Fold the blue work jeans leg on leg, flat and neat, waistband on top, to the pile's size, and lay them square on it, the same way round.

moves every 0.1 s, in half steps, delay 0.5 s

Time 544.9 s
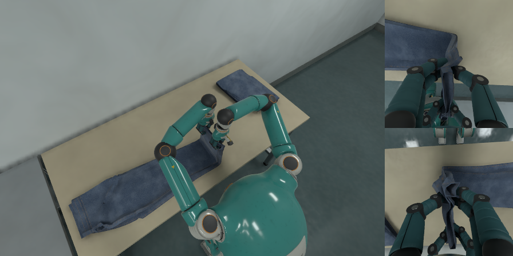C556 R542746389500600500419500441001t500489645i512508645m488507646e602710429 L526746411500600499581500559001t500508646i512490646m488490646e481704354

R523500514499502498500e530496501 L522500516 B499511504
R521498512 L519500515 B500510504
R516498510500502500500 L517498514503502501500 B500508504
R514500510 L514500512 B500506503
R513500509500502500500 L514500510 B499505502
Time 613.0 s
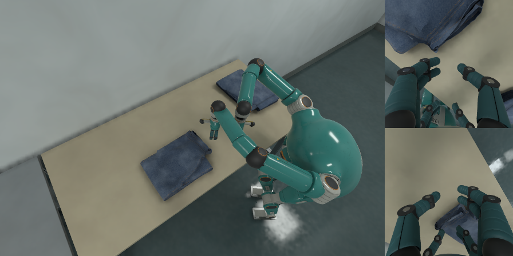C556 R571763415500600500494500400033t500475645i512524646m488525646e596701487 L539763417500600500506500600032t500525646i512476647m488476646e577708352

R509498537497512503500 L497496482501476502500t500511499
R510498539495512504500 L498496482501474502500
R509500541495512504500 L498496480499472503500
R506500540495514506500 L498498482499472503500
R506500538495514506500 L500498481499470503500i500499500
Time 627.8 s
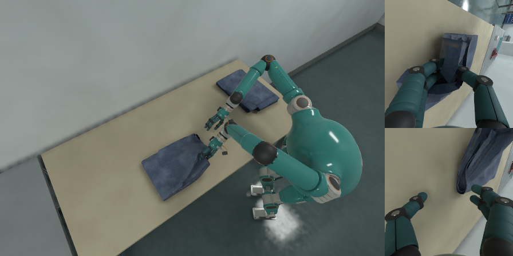C556 R541782439446574460440433456085t500448645i512550646m488550646e622716514 L524774382440567456446426461004t500513645i512492645m488492646e581694350

L502494499511514507500e488504455
L500496500511514509500
L501494502511516509500
L503496501511516507500
L500496500511514507500
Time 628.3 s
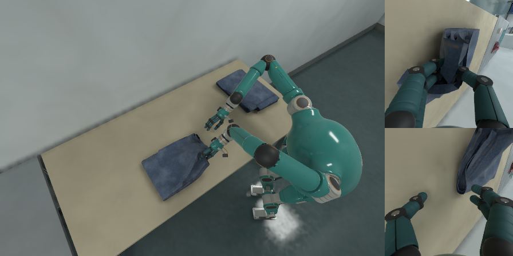C556 R541782439446574460440433456085t500448646i512550646m488550646e622716514 L524773383432566468446426461004t500513645i512492645m488492646e581691343

L500496500511514507500e494508466
L502496499508510506500e491514465
L503496501506508505500
hold
hold
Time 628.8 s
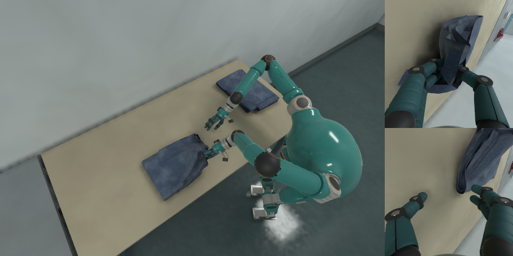C556 R541782439446574460440433456085t500448646i512550646m488550646e622716514 L523772383424563484446426461004t500513645i512493645m488492646e580690334

hold
hold
hold
R501498496t500497500i500503500m500503500
R499496490t500489500i500511500m500512500
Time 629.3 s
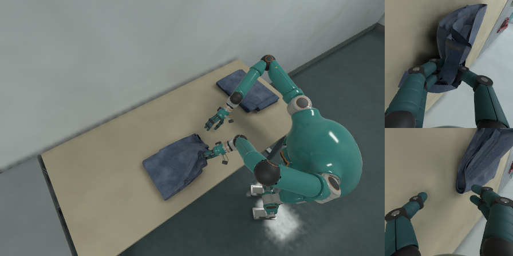C556 R541782439446574460440433456085t500448645i512550646m488550646e622716514 L523772383421561493446426461004t500513645i512493645m488492646e578692329

R499494484499500503500t500481500i500519500m500520500 L500498500
R498494480497500503500t500486500i500516500m500516500
R496494474497500503500t500491500i500511500m500510500
R495492470497500503500t500495500i500504500
R494494466497500505500
R493494464497500505500t500499500
R491494465497500503500
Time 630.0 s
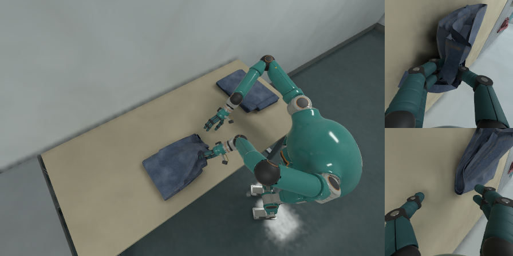C556 R541782436445574460441432456112t500435646i512564647m488564647e621717514 L523772383421561492446426461004t500513645i512493645m488492646e578692329

R490496468497500503500
R488498468497500505500e477502486
R486498469495500506500
R484498469495500506500
R483500472497500505500
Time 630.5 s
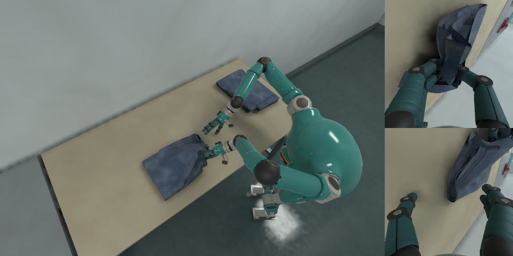C556 R539780428443570458443429458125t500428646i512571647m488570647e615719511 L523772383421561492446426461004t500513645i512493645m488492646e578692329

R482500474497500505500
R480500477497500503500
R481502479
R481504479
R483506484
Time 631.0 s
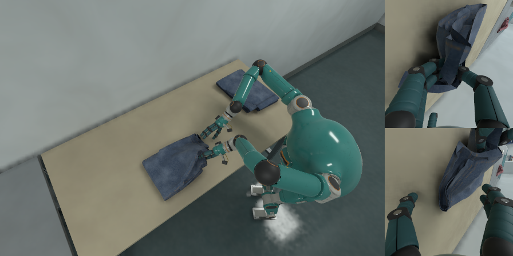C556 R535779419440566456446425461125t500429646i512571647m488570647e608721506 L523772383421561492446426461004t500513645i512493645m488492646e578692329

R486506488
R489506491
R494504494
R497502497
hold
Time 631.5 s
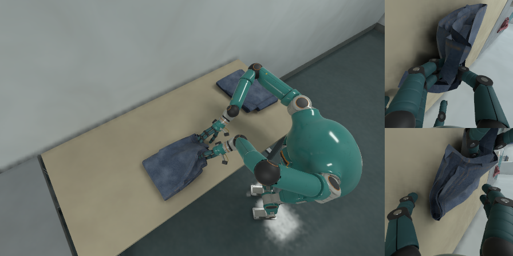C556 R529780412439565455448424462125t500429646i512571647m488570647e602724502 L523772383421561492446426461004t500513645i512493645m488492646e578692329

hold
hold
R497500499
R494500495
R491500492
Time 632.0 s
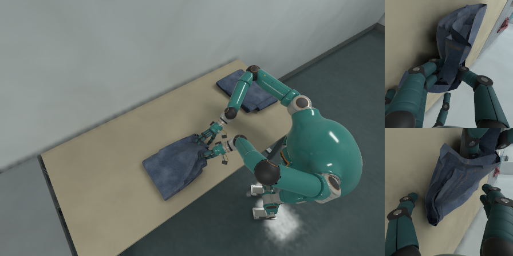C556 R527781411438565455448424462125t500429646i512571647m488570647e601725500 L523772383421561492446426461004t500513645i512493645m488492646e578692329

R489500493
R485500492
R482500489
R480500489
R479498492
R481498491
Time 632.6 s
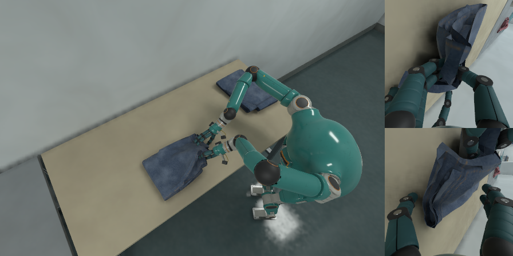C556 R525781410438565455448424462125t500429646i512571647m488570647e599725499 L523772383421561492446426461004t500513645i512493645m488492646e578692329

R481500493
R480500496
R479500498
R477498501e493494490
R475498501e493492490
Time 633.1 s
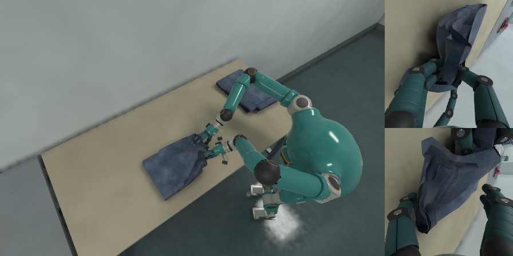C556 R520781407439565455448424462125t500429646i512571647m488570647e596725495 L523772383421561492446426461004t500513645i512493645m488492646e578692329

R477498501e493496490
R479500500e493500490
R481500500499500503500e493500490
R485502500
R487500500
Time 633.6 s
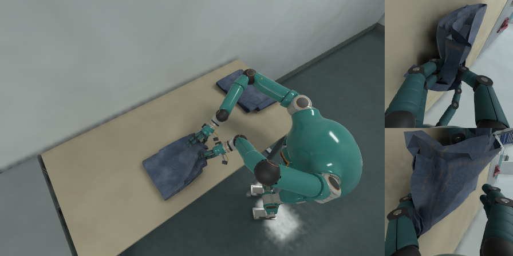C556 R514781407439565455448424462125t500428646i512571647m488570647e593725492 L523772383421561492446426461004t500513645i512493645m488492646e578692329

R491500499t500500499
R496500499
hold
hold
hold
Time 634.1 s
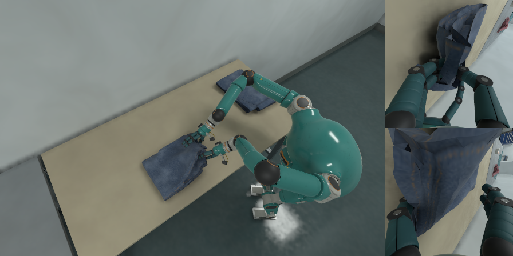C556 R509781406438564455448423462125t500429646i512571647m488570647e592724490 L523772383421561492446426461004t500513645i512493645m488492646e578692329

hold
R501502502t500506501i500495500m500496500
R503502503
R505504503t500506501m500496500
R503504503t500504500i500496499m500496499
R503504503i500496500m500496500
R503504501t500502500i500496500m500496500
R503506501t500503500i500495500m500495500
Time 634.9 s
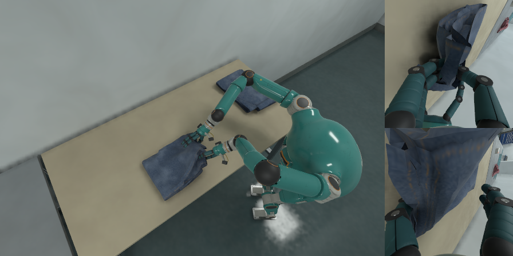C556 R509781407438564455448423462117t500433645i512566647m488567647e592725490 L523772383421561492446426461004t500513645i512493645m488493646e578692329

R505506503t500503500i500495500
R505504503t500503500i500495500m500496500
R503504503t500503500i500495500m500495500
R503506503t500503500i500495500m500495500
R503506503t500503500i500495500m500495500
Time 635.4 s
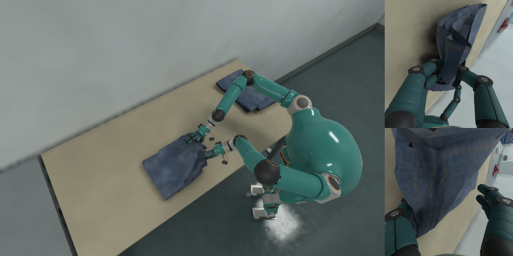C556 R509783407438564455448423462108t500436645i512561647m488561647e592726491 L523772383421561492446426461004t500513645i512493645m488492646e578692329

R503506503t500503500i500495500m500495500
R503506503t500503500i500495500m500495500
R503506503t500503500i500495500m500495500
R503506503t500503500i500495500m500495500
R503506503t500503500i500495500m500495500
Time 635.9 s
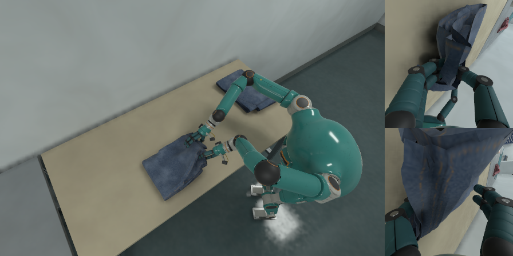C556 R511784408438564454448423462094t500443645i512553647m488554647e593726492 L523772383421561492446426461004t500513645i512493645m488492646e578692329

R503506503t500503500i500495500m500495500
R503506501t500503500i500495500m500495500
R503506501502500499500t500503500i500495500m500495500
R500506500t500503500i500495500m500495500
R497506499t500502500i500495500m500495500
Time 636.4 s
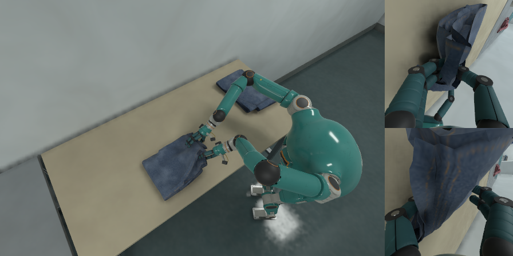C556 R511785409438564454448423462081t500449646i512547646m488548647e593727492 L523772383421561492446426461004t500513645i512493645m488492646e578692329

R497506499501500497500t500503500i500495500m500495500
R497506497t500505500i500495500m500495500
R497506497t500505500i500495500m500495500
R497506497t500505500i500495500m500495500
R497504497501500497500t500505500i500495500m500495500
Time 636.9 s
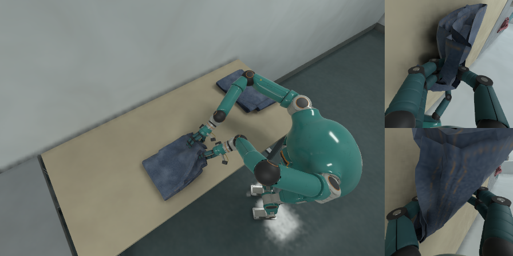C556 R512787409438565455448424462068t500455645i512540646m488541647e593728492 L523772383421561492446426461004t500513645i512493645m488492646e578692329

R497504497t500505500i500495500m500495500
R497504497t500505500i500495500m500495500
R497506499502500499500t500505500i500495500m500495500
R497506499t500505500i500495500m500495500
R497504499501500497500t500505500i500495500m500495500
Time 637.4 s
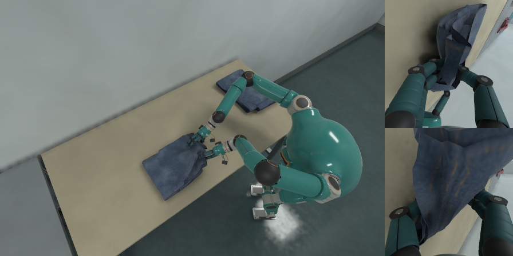C556 R511788409440567456446425461055t500462645i512535647m488534647e592728491 L523772383421561492446426461004t500513645i512493645m488492646e578692329

R497506497t500505500i500495500m500495500
R497504497t500505500i500495500m500495500
R497506497501500497500t500505500i500494500m500495500
Rt500505500i500494500m500495500
R497504497502500499500t500505500i500494500m500495500
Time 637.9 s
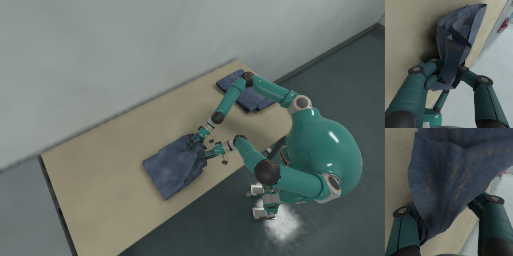C556 R510789408441568457445427460042t500469645i512530647m488527647e591728490 L523772383421561492446426461004t500513645i512493645m488492646e578692329

R495504497502500499500t500505500i500494499m500495500
R496504499t500505500i500493499m500495500
R497504499501500497500t500505500m500495500
R497506497t500505500i500494500m500495500
R497504497502500499500t500505500i500494500m500495500
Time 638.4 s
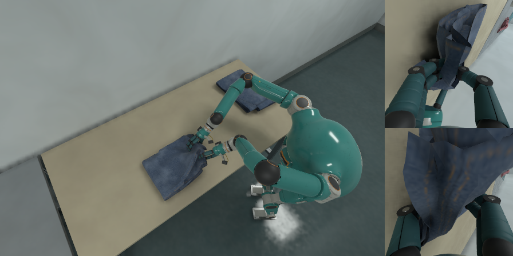C556 R510791407442569457444428459030t500475645i512525647m488520647e590728488 L523772383421561492446426461004t500513645i512493645m488492646e578692329

Rt500506500m500494500
Rt500506500i500493500m500494500
Rt500506499i500493499m500493499
Rt500502499i500492499m500493499
R498500501i500496499m500492499
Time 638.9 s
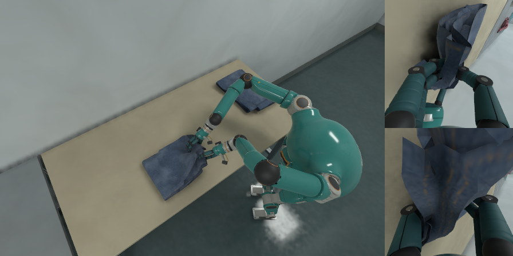C556 R509792407443570458443429458020t500481646i512521647m488514647e589728487 L523772383421561492446426461004t500513645i512493645m488492646e578692329

hold
R500500500m500492499
Rt500507498i500493498m500493497
Rt500519492i500484494m500485492
Rt500529485i500475489m500477487
Rt500531482i500474487m500474485
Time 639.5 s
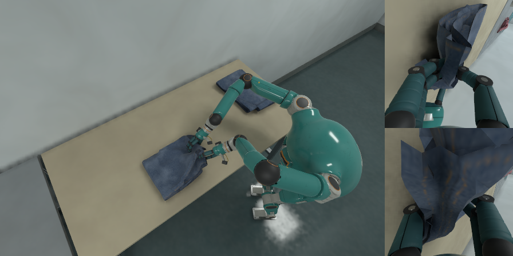C556 R509791407443570458443429458014t500482646i512517648m488508648e589728487 L523772383421561492446426461004t500513645i512493645m488492646e578692329

Rt500529483i500476488
Rm500475486
Rt500528484
hold
R500498500 L502498499
